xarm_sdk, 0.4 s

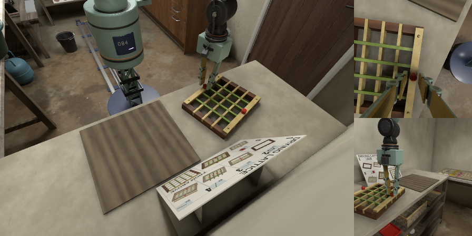R 622 249 81, 0 0 -100, -96 -28 0, 34. Camera 1128 -228 680, -51 32 -80, 49 87 3
arm.set_servo_cartesian([621.5, 248.8, 80.9, 179.9, -0.2, -73.8])
arm.set_gripper_position(164)

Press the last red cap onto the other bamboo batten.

arm.set_servo_cartesian([626.3, 250.1, 154.5, 180.0, -0.2, -73.8])
arm.set_gripper_position(357)
